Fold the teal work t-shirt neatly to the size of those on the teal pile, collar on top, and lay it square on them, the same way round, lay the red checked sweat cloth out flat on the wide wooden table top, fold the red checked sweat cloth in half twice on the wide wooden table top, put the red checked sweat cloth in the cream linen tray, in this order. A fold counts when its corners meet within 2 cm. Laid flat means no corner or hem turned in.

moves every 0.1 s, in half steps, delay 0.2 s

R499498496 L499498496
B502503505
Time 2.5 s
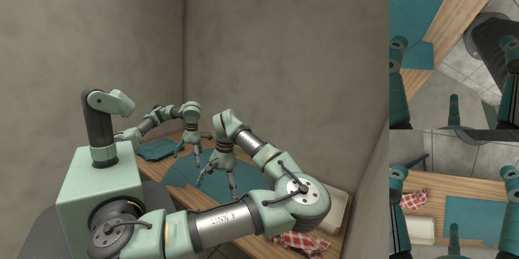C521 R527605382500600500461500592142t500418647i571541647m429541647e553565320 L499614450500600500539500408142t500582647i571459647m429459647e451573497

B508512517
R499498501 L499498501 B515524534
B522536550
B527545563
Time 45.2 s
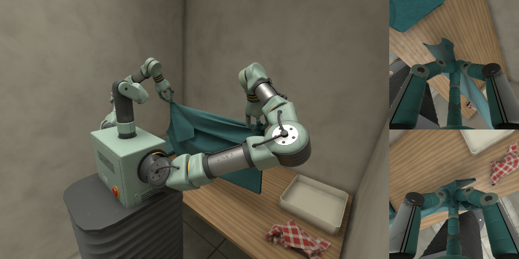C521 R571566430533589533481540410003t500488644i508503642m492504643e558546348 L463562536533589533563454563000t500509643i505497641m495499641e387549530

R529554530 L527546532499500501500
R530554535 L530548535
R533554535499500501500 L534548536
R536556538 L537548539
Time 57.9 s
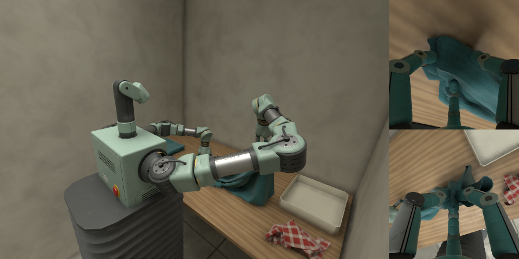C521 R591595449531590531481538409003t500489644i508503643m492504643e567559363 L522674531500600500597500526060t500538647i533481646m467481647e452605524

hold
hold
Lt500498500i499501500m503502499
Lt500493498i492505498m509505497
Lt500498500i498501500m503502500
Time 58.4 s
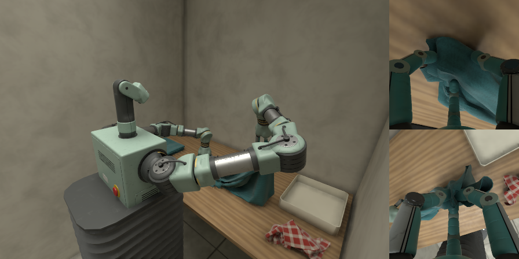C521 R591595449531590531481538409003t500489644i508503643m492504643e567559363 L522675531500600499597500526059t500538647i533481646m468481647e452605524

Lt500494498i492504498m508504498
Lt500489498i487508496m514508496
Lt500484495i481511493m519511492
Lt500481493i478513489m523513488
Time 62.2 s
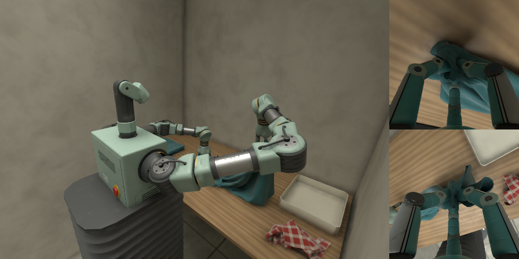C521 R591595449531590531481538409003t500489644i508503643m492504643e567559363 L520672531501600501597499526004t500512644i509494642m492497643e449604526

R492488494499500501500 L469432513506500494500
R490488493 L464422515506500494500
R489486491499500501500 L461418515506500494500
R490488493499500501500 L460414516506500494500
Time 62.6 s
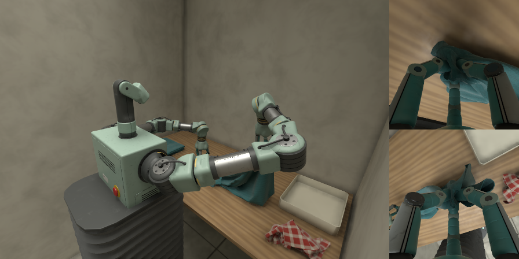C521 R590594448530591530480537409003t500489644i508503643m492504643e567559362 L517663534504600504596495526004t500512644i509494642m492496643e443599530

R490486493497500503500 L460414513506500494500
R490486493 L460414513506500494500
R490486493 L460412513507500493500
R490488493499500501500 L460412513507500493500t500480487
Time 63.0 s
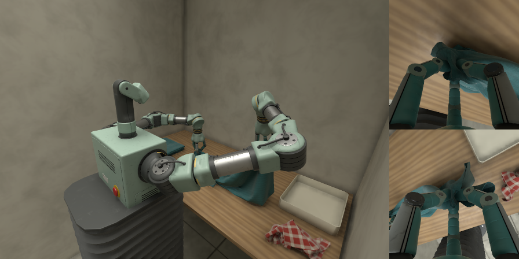C521 R589592447529591529480536409003t500489644i508503643m492504643e566558362 L511649537508599508596491526004t500512644i508494642m492496643e435591534

R490488493499500501500 L459410512507500493500
R490488493497500503500 L459410509506500494500
R490486493 L457410510506500494500i476515481
R490486493 L459410509506500494500
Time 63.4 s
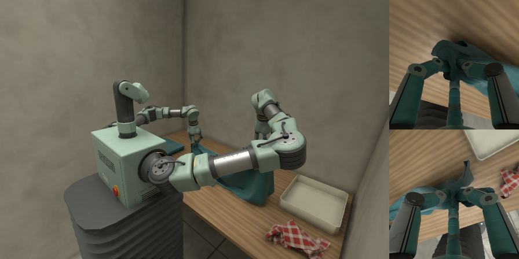C521 R587591446528592528479534408003t500489644i508503643m492504643e566556362 L505635539512599512596486525004t500512644i508494642m492496643e427583537

R490486493499500501500 L457410507507500493500
R490488493 L457408507507500493500
R492488491497500503500 L457408505507500493500
R492488491 L456406506506500494500
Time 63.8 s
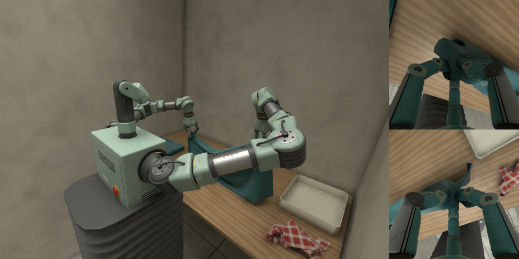C521 R586589445527592527479533408003t500489644i508503643m492504643e565555362 L498620541515598515595481525004t500512644i508495642m492496643e420574538

R492488491 L457408505506500494500
R492488494497500500500 L457410505506500494500
R492488494 L459414503506500494500
R492488494499500501500 L462422500506500494500
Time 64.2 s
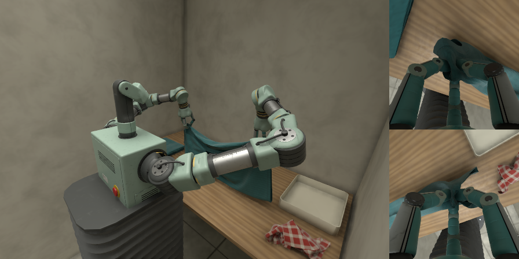C521 R585587444525593526479532408003t500489644i508503643m492504643e565554361 L491605542519596519594477524004t500512644i508495642m492496643e412566537

R493490493499500501500i475487480 L466430502506500494500
R494490494 L472440499
R494492494 L476448501503500497500
R496492496 L480458499503500497500
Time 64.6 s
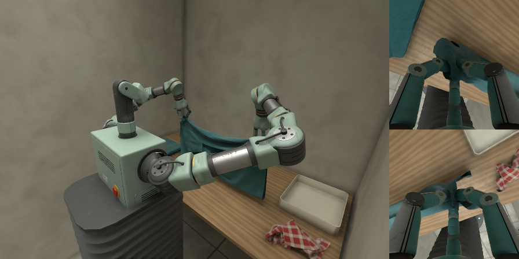C521 R584586443525594525479531407003t500489644i508503643m492504643e564553361 L485591543522595522593473523004t500512644i508495642m492496643e406559535

R496494496499500501500 L483468500
L489478497
hold
hold
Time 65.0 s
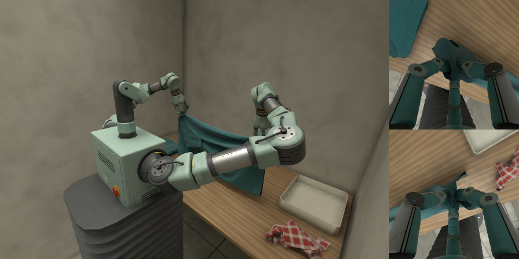C521 R584585442524594525478530407003t500489644i508503643m492504643e564552361 L482584544524594524593470522004t500512644i508495642m492496643e403555534

hold
hold
hold
hold
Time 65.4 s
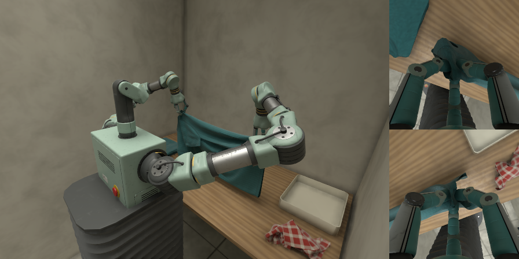C521 R584585442524594524478529407003t500489644i508503643m492504643e564552361 L482583543524594524593470522004t500512644i508495642m492496643e402555534

hold
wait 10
R501500501501500499500 L500500503
R504504504 L503504506501500499500
R508508509 L508510512
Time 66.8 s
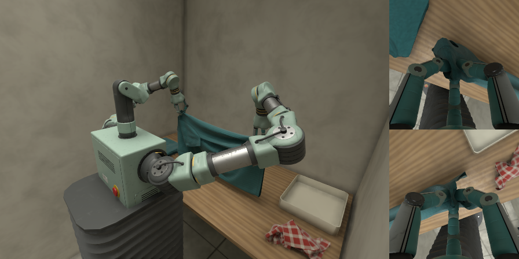C521 R584585442524594524478529407003t500489644i508503643m492504643e564552361 L482583543524594524593470522004t500512644i508495642m492496643e402555534

R512512513501500499500 L511516514e515520507
R515516519 L514520520501500499500
R518522522503500497500 L516524523503500497500
R522526523503500497500 L521528527
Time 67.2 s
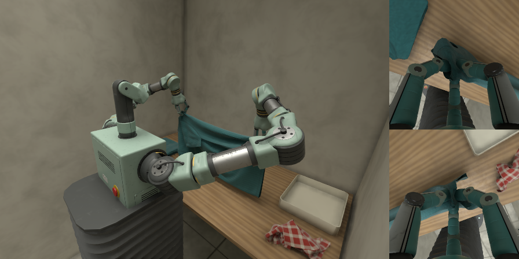C521 R586587444524594525478530407003t500489644i508503643m492504643e565553362 L483585545525594524593470522004t500512644i508495642m492496643e403556534

R525528526504500496500 L525530529504500496500
R526530528 L526532530
R528530529504500496500 L526534530504500496500
R528530529 L525534532
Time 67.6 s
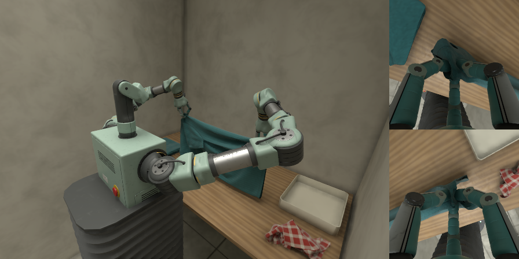C521 R590592449526593526479532408003t500489644i508503643m492504643e566556365 L487590550526593526592468522004t500512644i508495642m492496643e406560536

R528530529504500496500 L523534530504500496500
R528530529 L525534532
R528532529504500496500 L525534532504500496500
R528532529 L526534530
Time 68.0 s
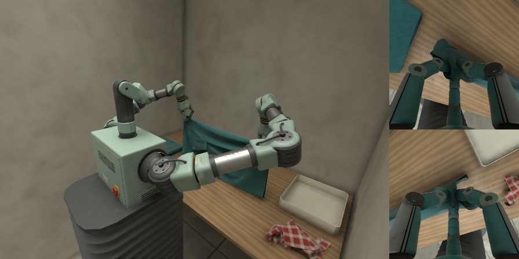C521 R595597454527592528480534408003t500489644i508503643m492504643e567559369 L492596556528592527592466521004t500512644i508495642m492496643e409564537

R528532529504500496500 L525534529504500496500
R528530529 L526534530
R528530529504500496500 L526536530504500496500
R528530529 L526534530504500496500
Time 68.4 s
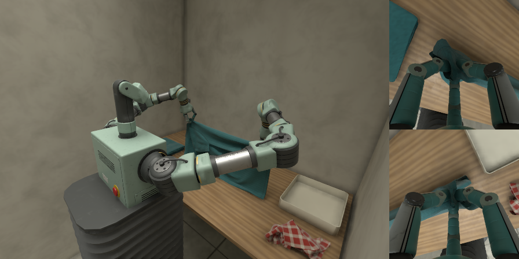C521 R600603459529591529480536409003t500489644i508503642m492504643e568563373 L497603561529591529591464520004t500512644i508495642m492496643e412568538

R528532529504500496500 L526536530
R528532529 L526534530504500496500
R526532528504500496500 L526536530
R528532529503500494500 L525534529504500496500
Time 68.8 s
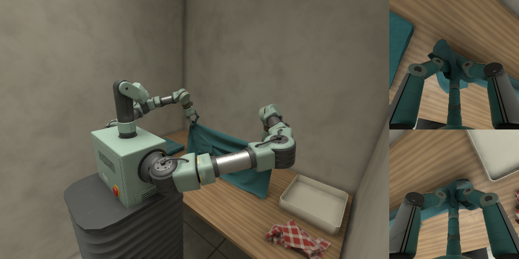C521 R605609464530590531481538409003t500488644i508503642m492504643e569566378 L502609567531590531591462520004t500512644i508495642m492496643e415573538

R528532526 L526534528
R526530525504500496500 L525532526504500496500
R523526525 L522530526
R519522520503500497500 L519526523503500497500
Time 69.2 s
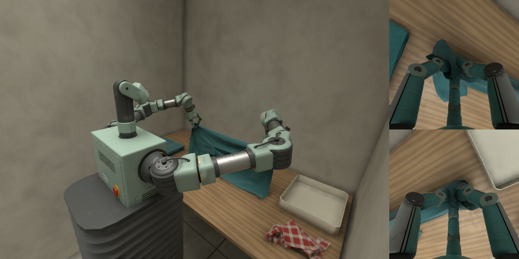C521 R610615469532589532482539410003t500488644i508503642m492504643e570570382 L507615572532589532590461519004t500512644i508495642m492496643e419577538

R517518517 L517520517503500497500
R511514514503500497500 L512516513
R508510509 L508510509
hold
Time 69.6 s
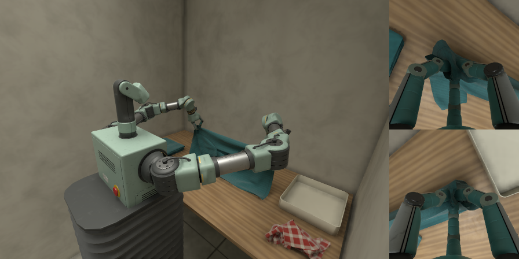C521 R614619473533588533482541410003t500488644i508503642m492504643e570573387 L511620576533588533589459519004t500512644i508495642m492496643e423580538

R500500500 L500500500
hold
hold
hold
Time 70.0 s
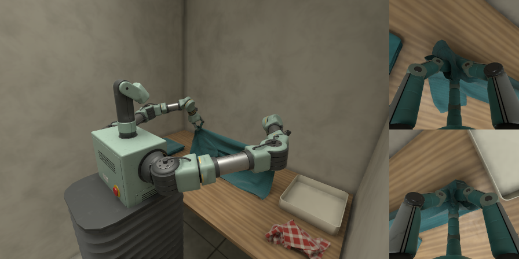C521 R615621474533588534482542411003t500488644i508503642m492504643e570575388 L512622577534588534589459518004t500512644i508495642m492496643e425581537

hold
hold
hold
hold
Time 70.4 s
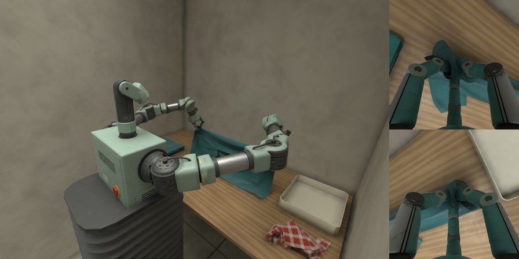C521 R615621474533588534482542411003t500488644i508503642m492504643e570575388 L512622577534588534589459518004t500512644i508495642m492496643e425582537

hold
R496500496 L497502497
R492504491 L496508496500500497500
R488510487503502500500 L492516494
R483514483 L490520493
R481520480504502502500 L489526488500500497500
R477524475504500502500 L488532487499500496500
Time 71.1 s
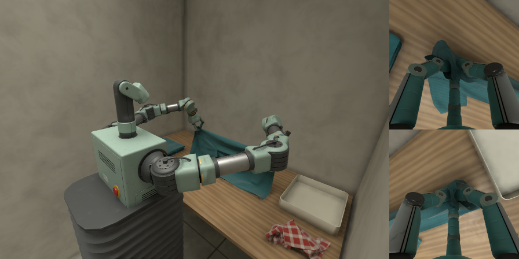C521 R614622474534588535482542411003t500488644i508503642m492504643e570575387 L512623577534588534589458519004t500512644i508495642m492496643e424583538

R474530470504500502500 L483538485500500494500
R470532468506500500500 L481542483499498493500
R467536465507500502500 L477544478499498493500
R466536464507500502500 L475544474499498493500
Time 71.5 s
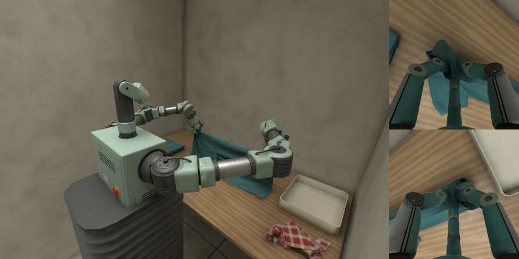C521 R611626470533587536481544412003t500488644i508503642m492504643e571578381 L510629575536587533588456519004t500512644i508495642m492496643e420587538

R463536461506500503500 L472542471499500493500
R463536461507500502500 L470540468499500493500
R463536461507500502500 L467538468497500494500
R463536461507500502500 L465536467497500494500
